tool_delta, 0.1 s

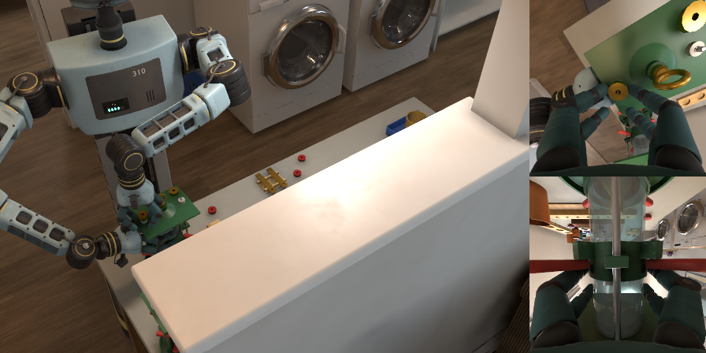R -280 1188 989, 79 27 55, -57 0 82, 70, tips 19 -42 131, 19 44 131, -19 39 131, -19 -39 131. L -318 1101 944, 0 100 0, 99 0 13, 24, tips 19 21 131, 19 -20 131, -19 -20 131, -19 20 131. Base. Camera 1343, -1 71 70, 100 2 0

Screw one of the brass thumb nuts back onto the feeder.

R500500500500500500485t500511500i503483499m503485498r503514498 L500499500500500508493t500496499i500507498m500507498r500493498 B500500500
